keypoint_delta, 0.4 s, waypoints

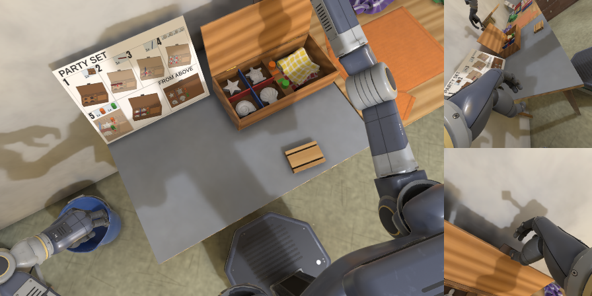R 105 622 712, -12 96 24, -45 -27 85, 30, tips 15 24 124, 24 69 126, 6 69 126, -10 40 66, -21 39 59. L -348 773 33, 9 99 10, -69 14 -71, 29, tips 14 -25 124, 24 -69 125, 7 -69 125, -10 -40 66, -21 -39 59. Base. Camera 946, -1 95 32, 100 1 0

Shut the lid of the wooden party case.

R500525500500499500503503493t500503500i500498500m500498499r500500500l500500500 L502499501500500502494502496t500500500i500500500m500502500r500500500l500500500 B499500500
